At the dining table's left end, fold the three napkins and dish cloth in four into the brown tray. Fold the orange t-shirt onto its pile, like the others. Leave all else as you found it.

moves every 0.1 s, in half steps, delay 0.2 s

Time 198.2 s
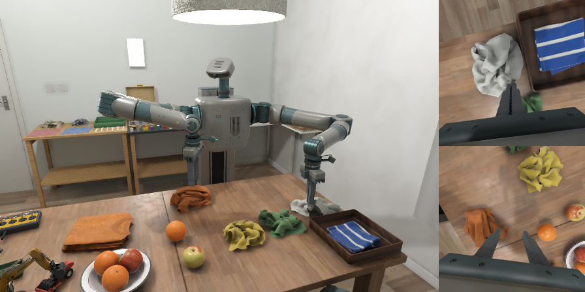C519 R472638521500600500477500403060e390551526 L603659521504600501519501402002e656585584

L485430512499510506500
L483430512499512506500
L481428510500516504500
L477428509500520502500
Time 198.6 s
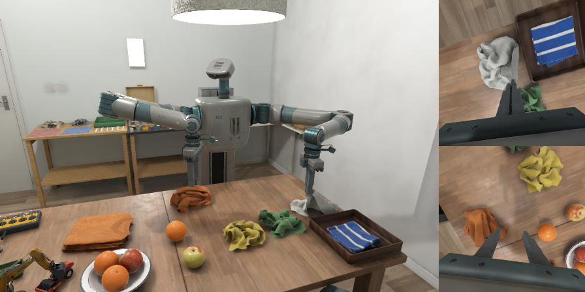C519 R472638521500600500477500403060e390551526 L601648523501600501514501401002e657580586

L473426507500522500500
L467424504500522500500e484460480
L464420502500522500500e480454478
L460420501500522500500
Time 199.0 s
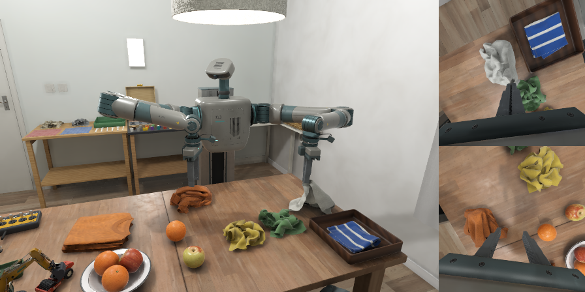C519 R472638521500600500477500403060e390551526 L597635523500600500501500400002e655574584

L454418501500522500500
L450416498500524500500
L448416496502524500500
L450420496502522500500
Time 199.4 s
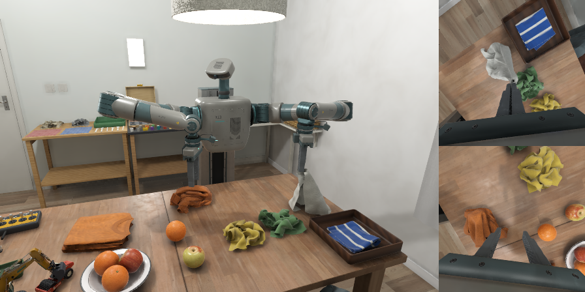C519 R472638521500600500477500403060e390551526 L589621523500600500487500401002e651566580

L464442498500514502500
hold
hold
hold
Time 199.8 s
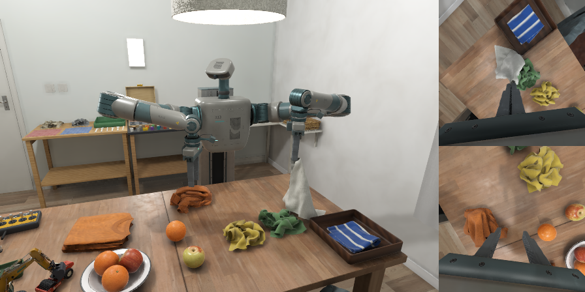C519 R472638521500600500477500403060e390551526 L582610523500600501478501403002e646560575

hold
hold
hold
hold
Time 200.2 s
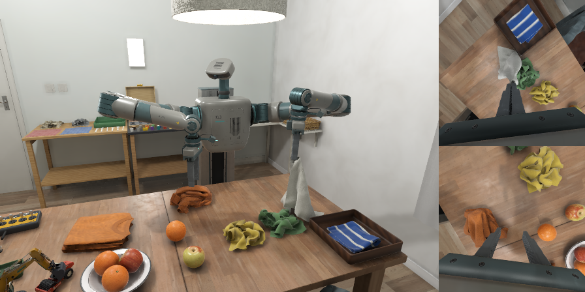C519 R472638521500600500477500403060e390551526 L582610523499600501478500403002e646560576

hold
hold
hold
hold
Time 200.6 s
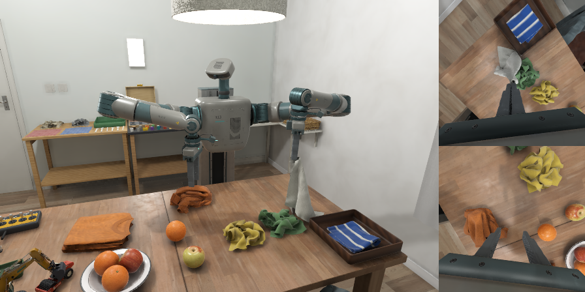C519 R472638521500600500477500403060e390551526 L582610523499600501478500403002e646560576

hold
hold
hold
hold
